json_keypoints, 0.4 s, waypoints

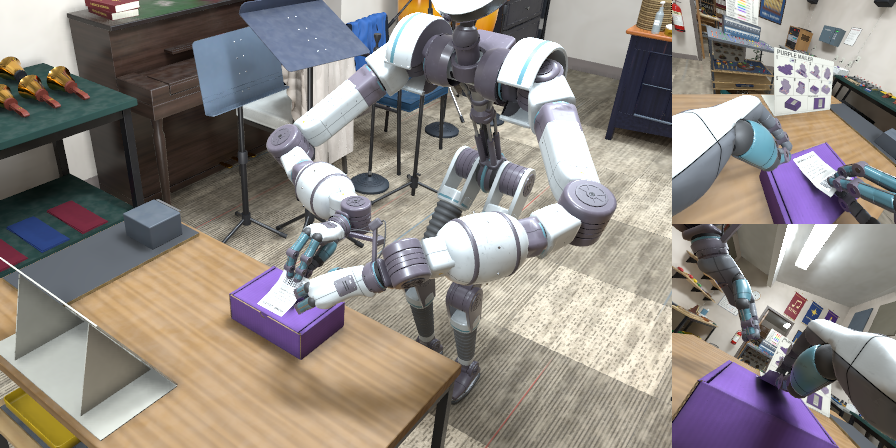R 827 39 925, 78 4 -62, 62 2 78, 0, tips 21 48 153, 30 64 155, 6 65 154. L 907 144 964, -13 -72 -68, -99 16 1, 0, tips 21 -53 153, 30 -68 155, 5 -63 154. Base. Camera 1724 937 1841, -64 -56 -52, -67 74 2
{"right": {"points": [732.6, 35.0, 999.7, 820.5, 39.1, 917.5, 832.9, 39.5, 933.2], "thumb": [21.3, 48.0, 153.2], "index": [29.6, 63.7, 154.7], "middle": [5.8, 65.4, 154.1]}, "left": {"points": [921.7, 230.6, 1045.1, 896.7, 145.2, 963.9, 916.4, 142.0, 963.8], "thumb": [21.1, -52.9, 152.6], "index": [30.1, -67.8, 154.6], "middle": [5.4, -63.1, 154.3]}, "base": [0.0, 0.0, 0.000]}

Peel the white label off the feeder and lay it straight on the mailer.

{"right": {"points": [725.9, 33.8, 982.4, 813.3, 38.2, 899.7, 825.8, 38.7, 915.3], "thumb": [24.0, 58.0, 150.1], "index": [29.0, 57.2, 152.2], "middle": [6.5, 63.5, 152.8]}, "left": {"points": [921.7, 230.9, 1045.0, 896.5, 145.6, 963.8, 916.6, 142.2, 963.7], "thumb": [22.1, -55.1, 151.9], "index": [29.6, -65.6, 153.7], "middle": [5.4, -63.0, 154.2]}, "base": [-0.3, 0.0, -0.001]}
